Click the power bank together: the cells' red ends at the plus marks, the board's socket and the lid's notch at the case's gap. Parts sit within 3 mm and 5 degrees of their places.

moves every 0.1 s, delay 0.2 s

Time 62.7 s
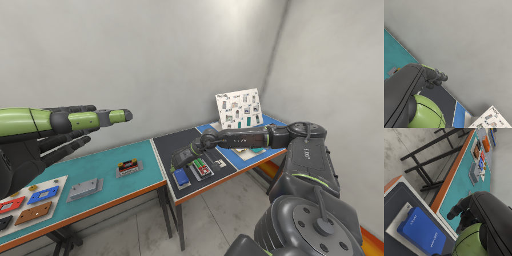C532 R486619348481591537410500456040t515509625i515585626m506543575r490540566l478539560e586561325 L467522289559514580580479445096t515512623i521394624m504394625r487393622l472396602e390534226

R500507499
R501514499
R501517499501499499500
R500517498
R500513499500500500500
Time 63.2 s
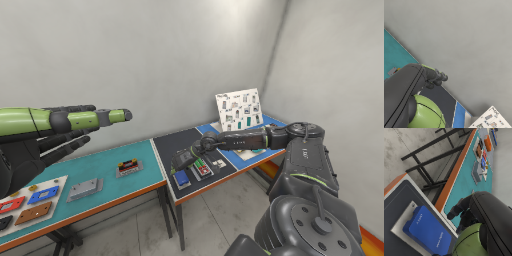C532 R486624348482591537410500456041t515509625i515585626m506543574r490540566l478539559e586561325 L467522289559514580580479445096t515512623i521394624m504394625r487393622l472396602e390534226

R500509499
R500504498
hold
hold
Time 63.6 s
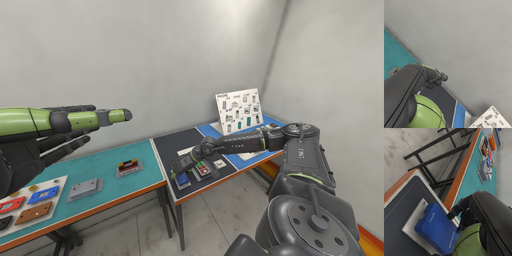C532 R486630348482591537410500455041t515509625i515585626m506543574r490540566l478539559e584562326 L467522289559514580580479445096t515512623i521394624m504394625r487393622l472396602e390534226

hold
Rt500504500i500496500
hold
Rt500504500
Rt500504500i500496500
Ri500495500
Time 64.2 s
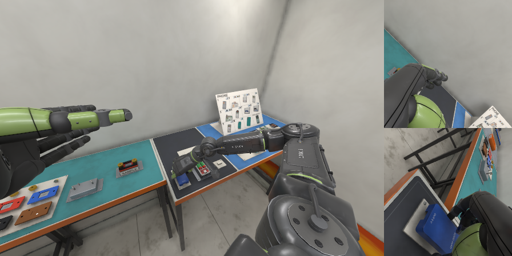C532 R486630348482591537410500455037t515511625i515582626m506543574r490540566l478539559e584562326 L467522289559514580580479445096t515512623i521394624m504394625r487393622l472396602e390534226

Rt500503500
Rt500504500i500494500
Rt500504500i500494500
Rt500503499i500496499
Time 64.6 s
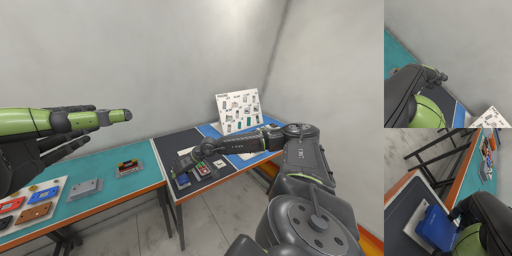C532 R486630348482591537410500455030t515515625i515577626m506543574r490540566l478539559e584562326 L467522289559514580580479445096t515512623i521394624m504394625r487393622l472396602e390534226

Rt501511499i501489498m500500498r500500498l501500499
R500499499t501519496i502481495m500500497r500500497l501500497
Rt501522496i502479495m500500497
R500496499t501523495i502478494m500500497r500500497
R500490499m500500497r500500497l501501498
